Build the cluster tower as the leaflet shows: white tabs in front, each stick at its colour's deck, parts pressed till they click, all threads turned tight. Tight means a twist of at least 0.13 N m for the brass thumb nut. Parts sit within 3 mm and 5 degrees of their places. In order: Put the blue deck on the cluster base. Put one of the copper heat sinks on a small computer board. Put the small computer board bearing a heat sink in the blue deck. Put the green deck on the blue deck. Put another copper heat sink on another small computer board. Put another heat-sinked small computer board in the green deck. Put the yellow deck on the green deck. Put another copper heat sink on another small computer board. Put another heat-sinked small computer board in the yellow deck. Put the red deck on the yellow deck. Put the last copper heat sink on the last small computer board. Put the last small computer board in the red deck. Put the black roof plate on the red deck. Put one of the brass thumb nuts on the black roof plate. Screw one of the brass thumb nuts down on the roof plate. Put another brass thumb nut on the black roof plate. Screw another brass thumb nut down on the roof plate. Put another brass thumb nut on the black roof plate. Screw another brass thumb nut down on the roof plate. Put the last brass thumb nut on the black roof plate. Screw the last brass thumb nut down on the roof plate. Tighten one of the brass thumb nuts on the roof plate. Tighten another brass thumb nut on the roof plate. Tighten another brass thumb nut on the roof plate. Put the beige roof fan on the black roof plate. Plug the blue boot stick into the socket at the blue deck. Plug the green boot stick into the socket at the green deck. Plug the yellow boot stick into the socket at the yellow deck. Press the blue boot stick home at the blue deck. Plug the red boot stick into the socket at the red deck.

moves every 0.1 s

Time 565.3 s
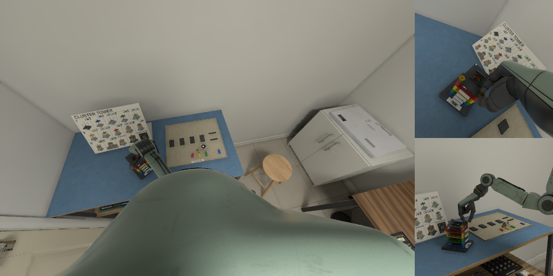C558 R402699336500600499421501562004t519540648i521571650m508554575r486551568e483665261

R500500499501533500500
R500500499501532500500
R500500499501532500500
R500499500500532499500
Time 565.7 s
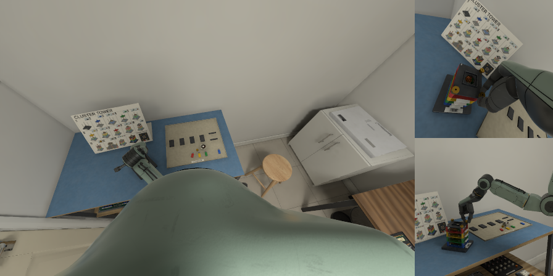C558 R402699336499600500460500592003t518540648i521571650m508554575r486551568e482666257

R500499500500533499500t504513496r500501500
R500500499500534499500
R500500499500536499500
R500499499500538499500
